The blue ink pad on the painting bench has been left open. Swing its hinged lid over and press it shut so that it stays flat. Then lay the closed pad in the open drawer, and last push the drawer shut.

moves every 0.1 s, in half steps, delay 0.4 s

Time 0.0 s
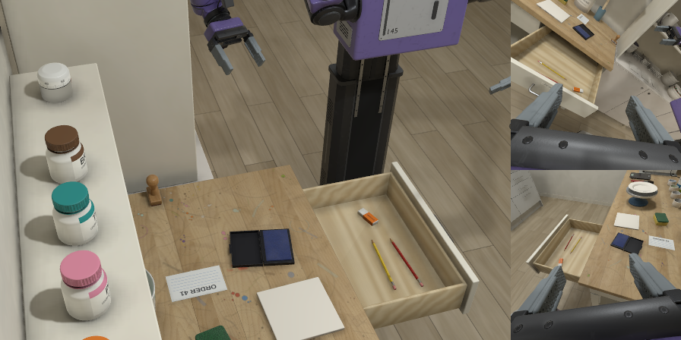C541 R496741627549549428423485437094e536666649 L654756606410540481463458583094e719691687

hold
R501504494
R502510484503504501494
R503520467504508499500
R504530447509512499492 L500500500
R506544425512516500500e529526457
R507556405514520500492e539534446
R506566389516524499500e546542439
R507574376519526500492e549546439
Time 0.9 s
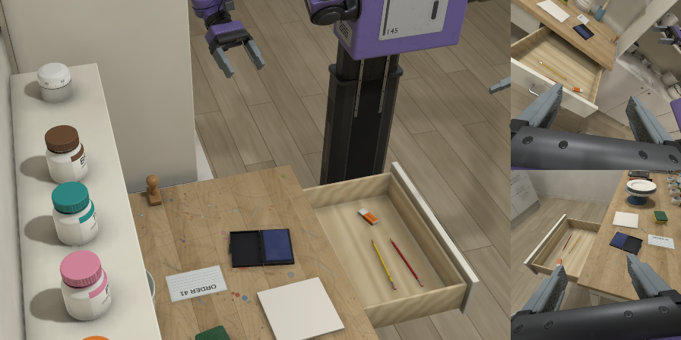C541 R496743624547550428422486439080e537666648 L654756606411540481463458583094e719691687

R508578373519528500500e550552441
R509578370519528500492e552554444
R504578371519528500500e546560446
R500576369519528500490e541564449
R491574370517526501500e529568450
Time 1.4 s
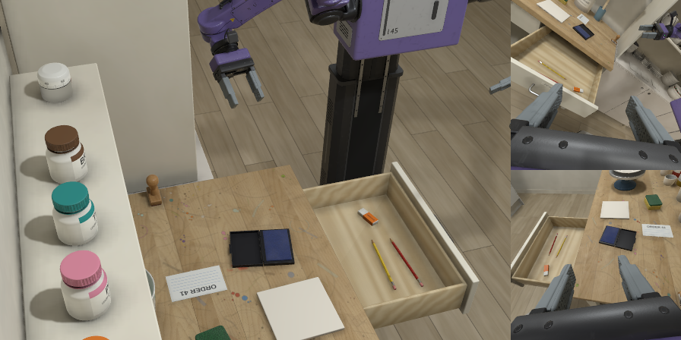C541 R498755603538558428414493449064e544673638 L654756606411540481463458583094e719691687

R484572369516524499491e519572452
R474568369514524500500e505576453
R467568369514522500491e492582455
R462566372514522500500e483584459
R461568378513520501494e473588463
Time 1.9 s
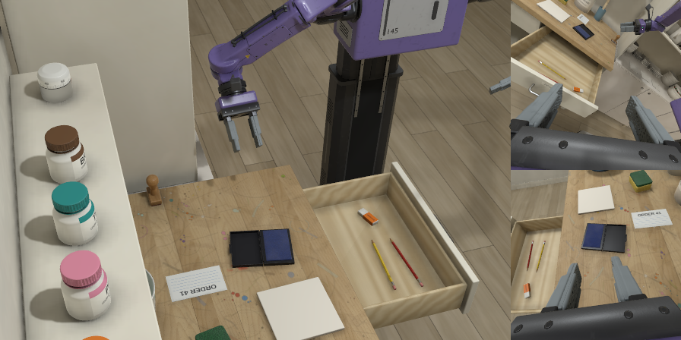C541 R498770577525567430406499465037e552684627 L654756606411540481463458583094e719691687

R463570388512520500500e469590468
R464572401510520501500
R472568420510518501500
R476560437508514502497
R483548456506510501500
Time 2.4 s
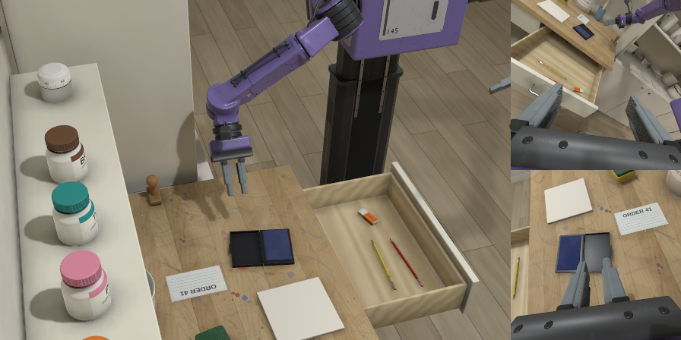C541 R491784552516574435402502479022e550700618 L654756606411540481463458583094e719691687

R488536470504508499500
R494522483503506501500
R496512491
hold
hold
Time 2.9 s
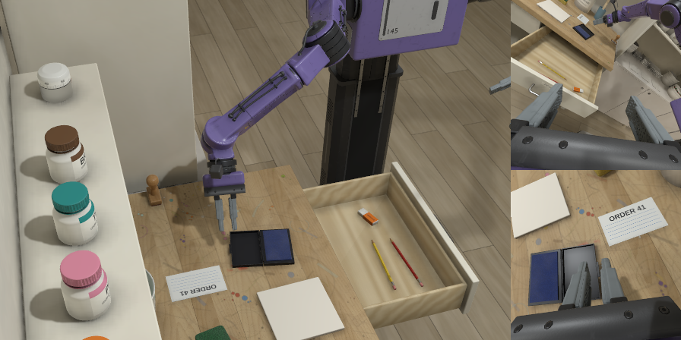C541 R486797538510578439401504489019e543716614 L654756606411540481463458583094e719691687

R500498500
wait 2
R500500500
R504510499
R506522498499500503500e512516500
R511538498499500506500e514530496
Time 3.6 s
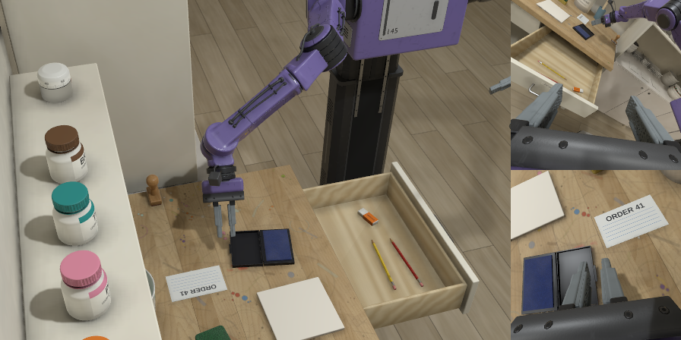C541 R485799536508579439400503491019e542719614 L654756606410540481463458583094e719691687

R514550496499500506500
R512550497
R506544498499500503500
R503532501
R499522503
R500512500
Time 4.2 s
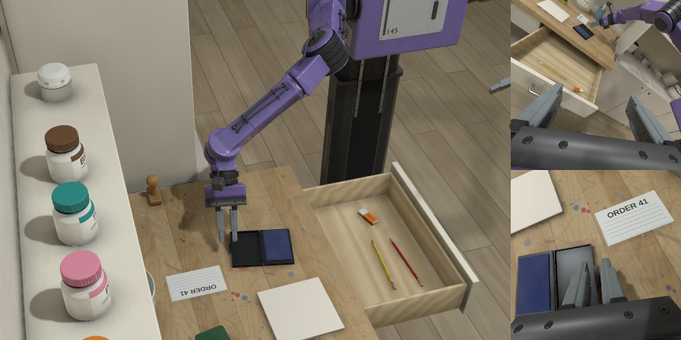C541 R487804536507579439400501491019e544722614 L654756606410540481463458583094e719691687

hold
hold
hold
R500502500502500496500
R500498500503500493497
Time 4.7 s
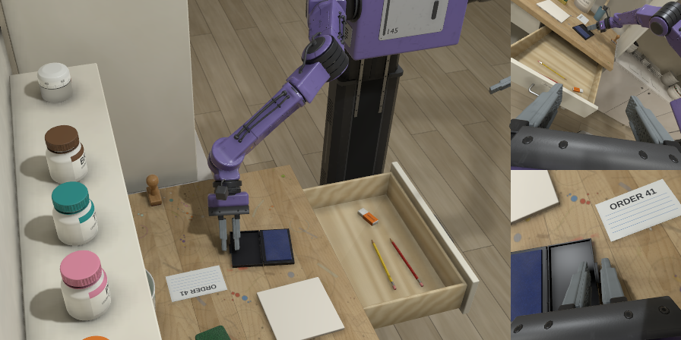C541 R488809535506579438400500491019e543726614 L654756606410540481464458583094e719691687

hold
R500496500501500494497
R500496500499500498500
R500498500500500500497
hold
R500500500500500500497
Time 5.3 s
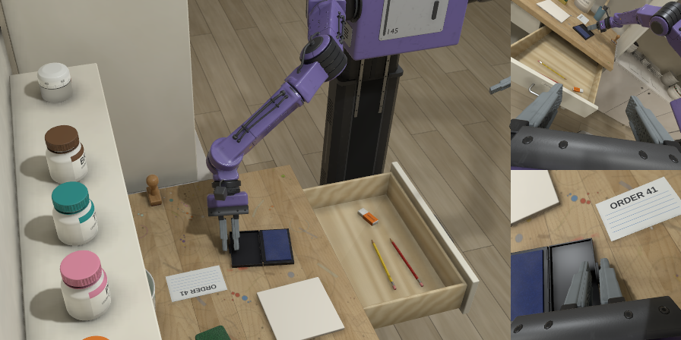C541 R488810535508579439400503491016e542726614 L654756606410540481463458583094e719691687

hold
hold
hold
R501498502
R500490500501500497496
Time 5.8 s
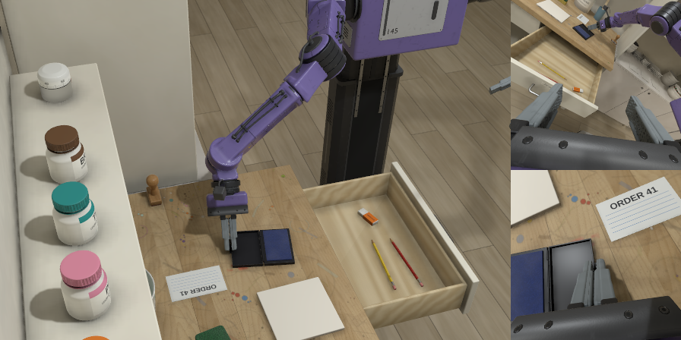C541 R488809535508579439400503491005e542725614 L654756606410540481463458583094e719691687

R501480502e504492499
R504464499499500503500
R511452502499500510509
R523440502497500521500
R533434503498500530509
R547436503497500535509e613468512
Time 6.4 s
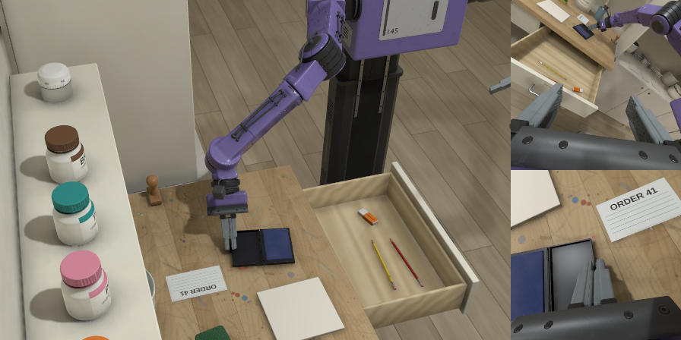C541 R488808535509579439400504491005e542725614 L654756606410540481463458583094e719691687

R558440505497500540500e631482522
R568452506496500545500
R576462507496500548500
R575478506496500548500
R571490506496500545500e606516545
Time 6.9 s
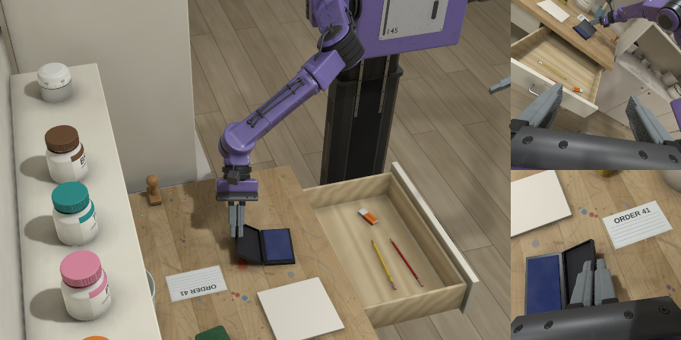C541 R492797536498578438401490491006e555717614 L654756606410540481464458583094e719691687

R558500505497500540497e582512542
R547504505499500534530e561508534
R529504505498500523500e536500522
R516500502499500513540e518492512
R506500501499500506523e502486503
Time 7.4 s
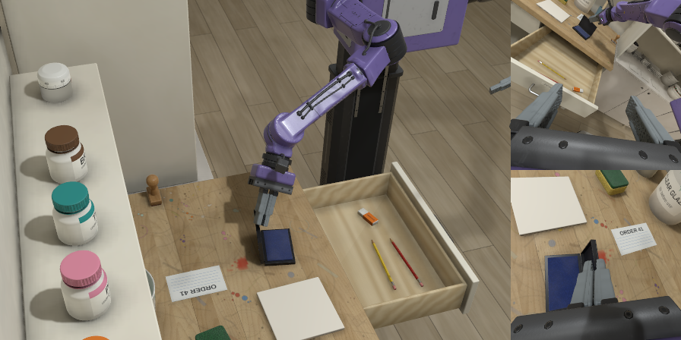C541 R506790537474572436409460492005e581719622 L654756606410540481464458583094e719691687

Re497492499
hold
R497502499501500497500
R487518499502500484500e464480481
R477534498504500469497e433470467
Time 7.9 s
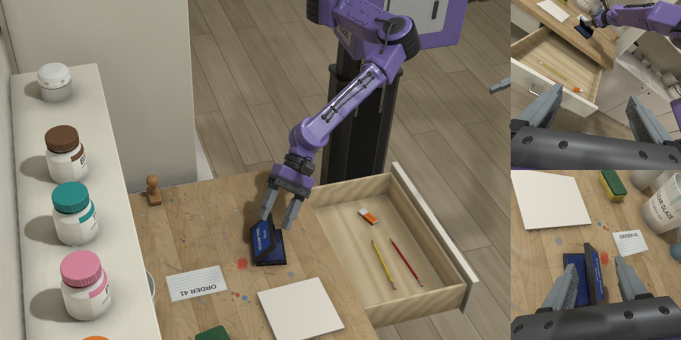C541 R513790538463566435416445493056e588719626 L654756606410540481464458583094e719691687

R496530501504500462500e429448472
R525518502503500465497e446438487
R553516504501500476500e479452501
R562526507e499476506
R554540506501500494500e512506504
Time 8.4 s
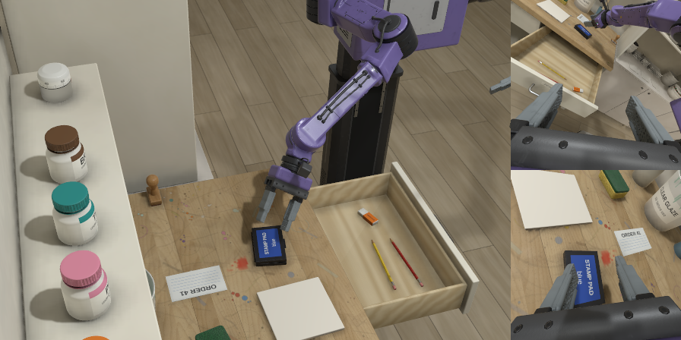C541 R511792537467569435413451492053e584716624 L654756606410540481464458583094e719691687

R541550504
R527550501502500492500
R523544502502500484500
R529532500501500476497
R536524500501500473500
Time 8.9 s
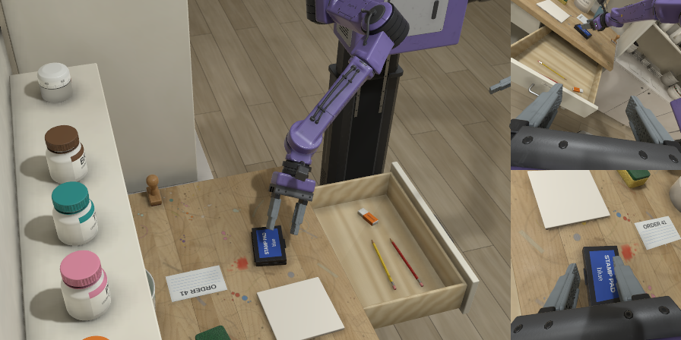C541 R519798538478574436406465492050e579709622 L654756606410540481464458583094e719691687

R531518499501500480500
R519518500501500487500
R507518500
hold
R500502500
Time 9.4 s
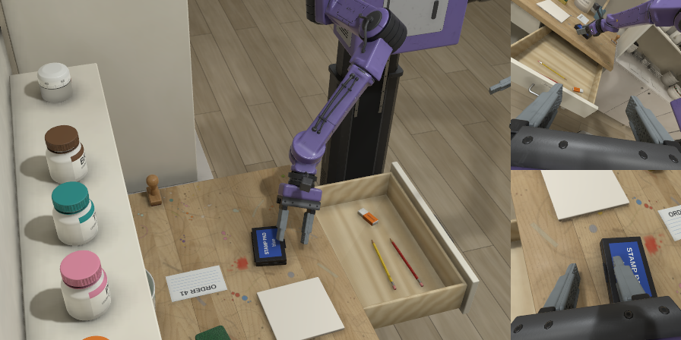C541 R525806538486576437403476492050e577711621 L654756606410540481463458583094e719691686

R500488500
R491484501503498493500
R482480502501500487540
R466480506503500479540e445476488
R455480508501500473540
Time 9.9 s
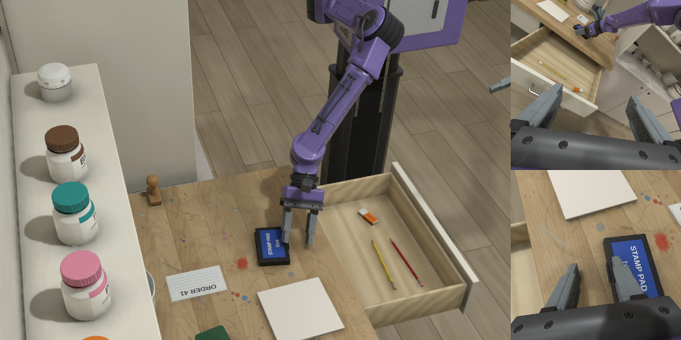C541 R527807538489577437402480492048e575711620 L654756607410540481464458583094e719691686

R454484506503500472514
R463488505502500477500
R476492504
hold
R498496501
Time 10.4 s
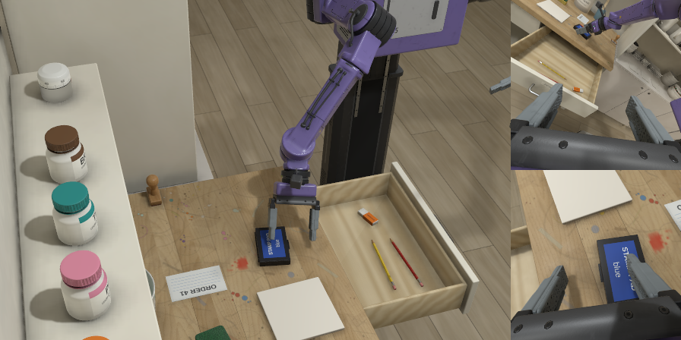C541 R523804539497578438401490492088e568706619 L654756606410540481463458583094e719691687

hold
hold
hold
R490502499502500499500
R480504499
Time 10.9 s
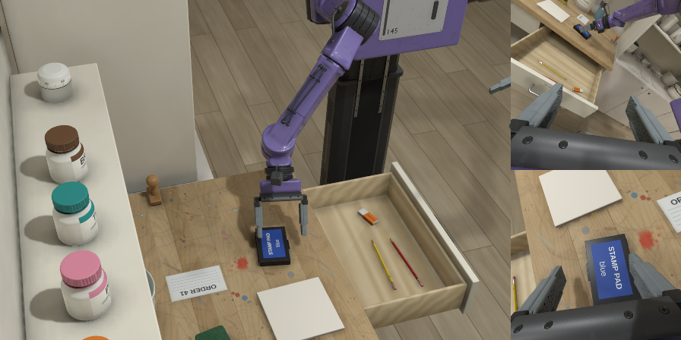C541 R518802540505579439400500491093e560703618 L654756606410540481463458583094e719691687

R471506500
R470508498502498499500
R477510498
R487514499
R496522501
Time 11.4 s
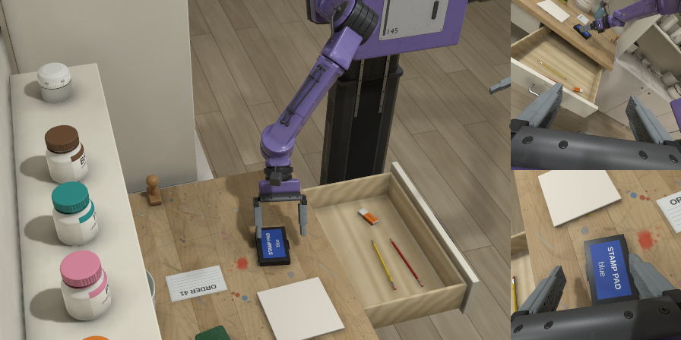C541 R517802539505579439400500491093e559704618 L654756606410540481463458583094e719691687

R500530500e498522494
R500530500e500526493
R500526500
hold
hold
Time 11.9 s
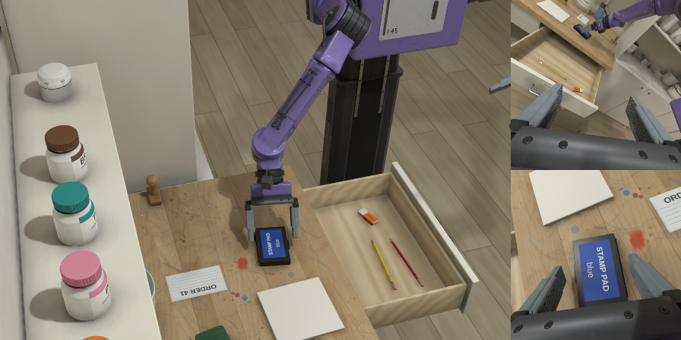C541 R513805539506579440400501491093e555706617 L654756606410540481463458583094e719691687

hold
R500500500500500500479
hold
R500500500
hold
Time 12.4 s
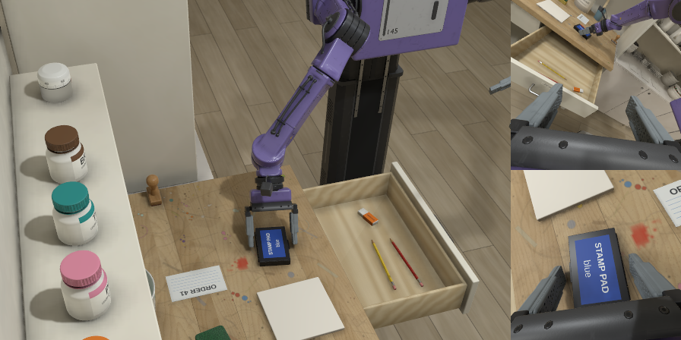C541 R513809539506579440400500491093e555709616 L654756606410540481463458583094e719691687

hold
R500500500500500500496e473482503
Re442466507
Re415454512
Re402456518
R500502500e397464524
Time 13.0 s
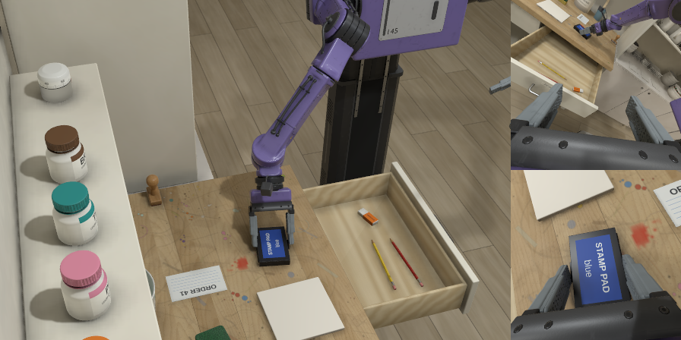C541 R513809539506579440400500491076e555709616 L654756606410540481463458583094e719691687

Re394474528
Re392484532
R502500499499500498500e393494534
Re395502537
R502500499e404512536
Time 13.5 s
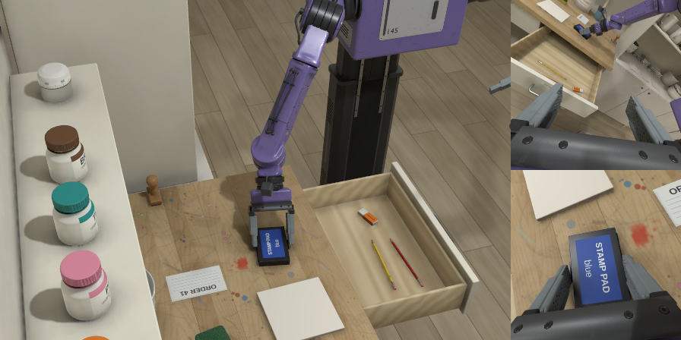C541 R513809539506580440400500491076e540702618 L654756606410540481464458583094e719691687

R503496501e427510531
R504488502
R513476506499498498500
R527464511500496500500
R548460519500494500500
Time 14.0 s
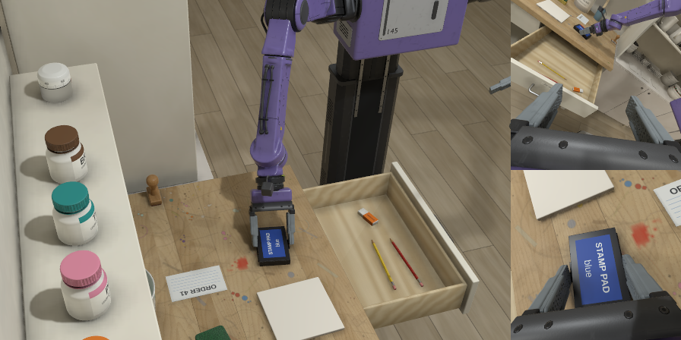C541 R513809539506579440400500491076e520701625 L654756606410540481464458583094e719691687

R571460528500492500500
R594470539500490500500
R613478545500488500500
R627484548500486500500
R633488550499486498500
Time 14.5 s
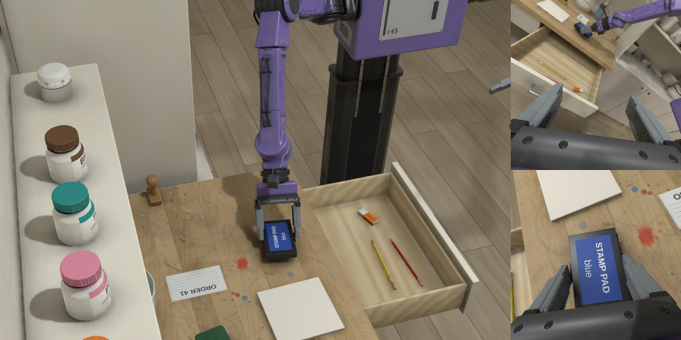C541 R518804541507579439401500489075e514698629 L654756606410540481464458583094e719691687

R637490552499484498500
R635492553499486498500
R627500551500486500500
R614512547500488500500
R593536537500490500500
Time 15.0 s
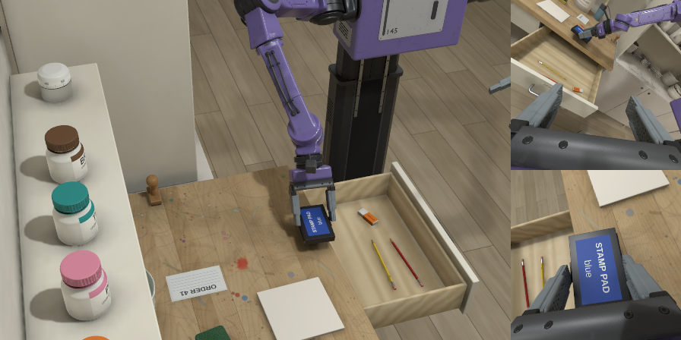C541 R541800550512579440402500481075e503700636 L653756606410540481464458583094e719691687

R568564527500492500500
R543592518
R520614509
R505626504
R499632503
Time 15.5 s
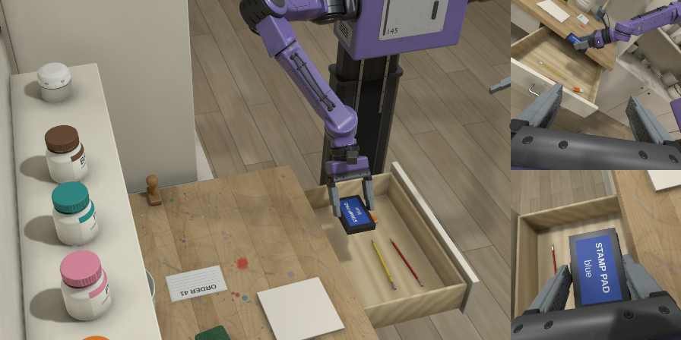C541 R564802559517579441404500473075e506702632 L654756606410540481463458583094e719691687

R498628501
R498618501
R498596501
R497574502
R497548502
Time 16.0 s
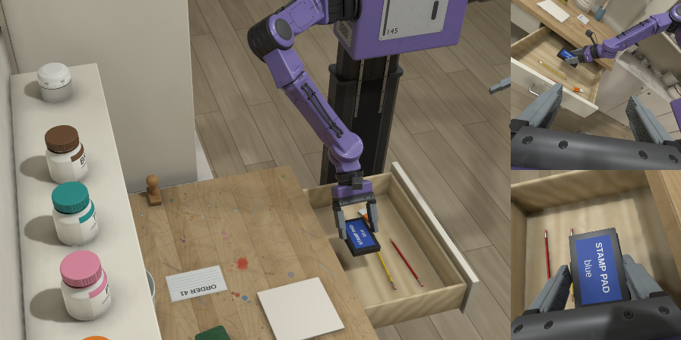C541 R568825560518579442404500471075e511718625 L654756606411540481463458583094e719691687

R498530501
R498516501
hold
R498504501500500500500
hold
